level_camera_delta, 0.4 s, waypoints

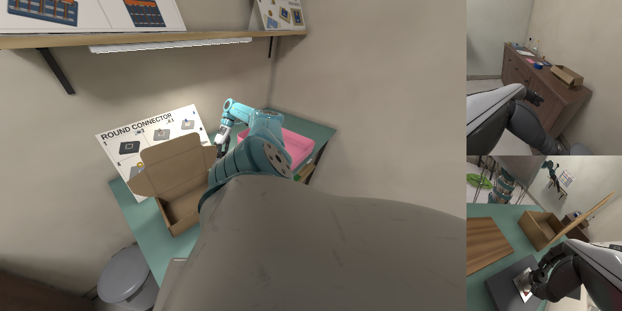R -51 480 598, -1 100 0, -58 0 -82, 31, tips 15 24 124, 24 70 125, 7 70 125. L -350 418 -253, -31 52 79, 90 -11 43, 96, tips 15 12 123, 21 -106 124, 4 -106 125. Base. Head -86 39. Camera 563, 0 63 77, 100 0 0

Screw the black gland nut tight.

R500499501501431500501t500499500i500500500m500500500 L500500500 B500500500
